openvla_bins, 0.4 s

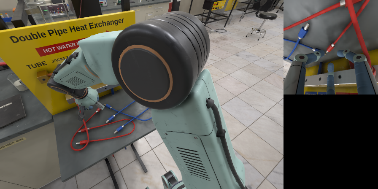R -227 49 624, 5 38 92, -87 -45 23, 39, tips 0 -27 147, 24 14 146, -24 13 147. Base. Head -31 46. Camera 1463, 0 -69 -72

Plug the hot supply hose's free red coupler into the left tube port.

125 143 149 128 131 127 70 128 128 128 127 128 128 128 128 128 128 128 128 128 128
